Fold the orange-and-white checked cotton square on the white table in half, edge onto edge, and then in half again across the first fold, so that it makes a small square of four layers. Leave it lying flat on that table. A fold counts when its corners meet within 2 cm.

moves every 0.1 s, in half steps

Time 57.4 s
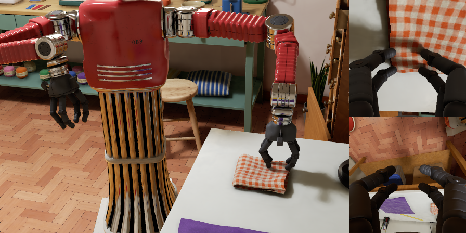C528 R412681577519595475550512586040t518472646i518528646m482528647r482472647e327641623 L571720569500600500403500525041t518529646i518472646m482472646r482528646e582639648

L500434506t500512500i500488500m500488500
L500418511501498499500i500492500m500492500r500507500
L497406520m500497500r500501500
L491408531500496500500
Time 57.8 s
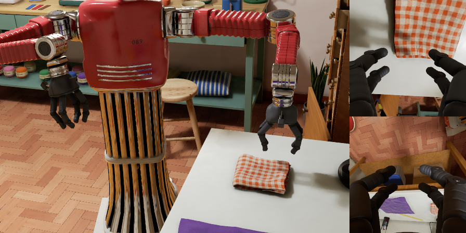C528 R412681577519595475550512586040t518472646i518528646m482528647r482472647e327640623 L571703571500600500403500525069t518543646i518457647m482457647r482544646e584635652

L484412544500494500500
L480418556501492501500
L475426563501492501500
L474436568501492501500
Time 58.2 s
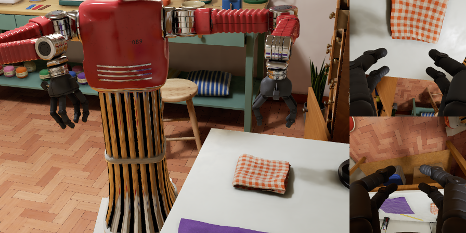C528 R412681577519595475550512586040t518472646i518528646m482528647r482472647e327641623 L568688580500600500402500520070t518543646i518457646m482457647r482543646e587634661

L472446566501490499500
L475458558501492499500
L483470542501494501500
L488482528
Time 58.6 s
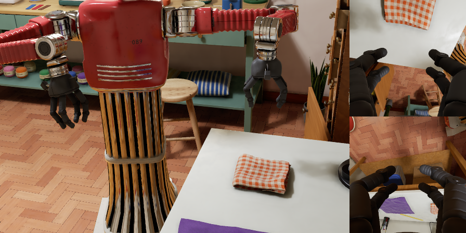C528 R412681577519595475550512586040t518472646i518528646m482528647r482472647e327641623 L562678593501600500401501515070t518543646i518457646m482457647r482543646e590634669

L493490515501498501500
L497494506
hold
hold
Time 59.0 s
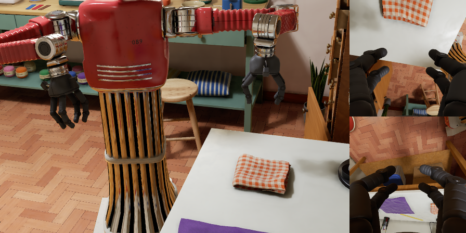C528 R412681577519595475550512586040t518472646i518528646m482528647r482472647e327641623 L561676595500600500401500513070t518543646i518457646m482457647r482543646e590635670

hold
hold
hold
hold
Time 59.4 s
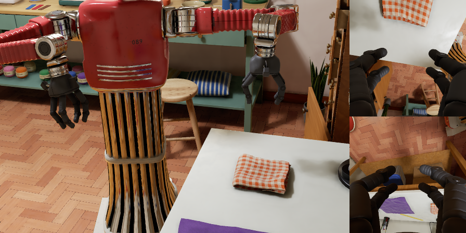C528 R412681577519595475550512586040t518472646i518528646m482528647r482472647e327641623 L561676595500600500401500513070t518543646i518457646m482457647r482543646e590635670

hold
hold
hold
hold
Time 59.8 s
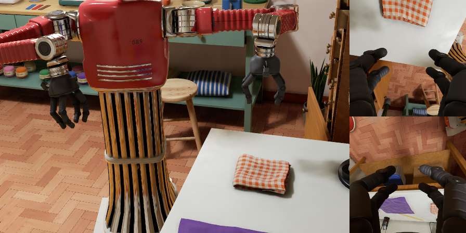C528 R412681577519595475550512586040t518472646i518528646m482528647r482472647e327641623 L561676595500600500401500513070t518543646i518457646m482457647r482543646e590635670

done
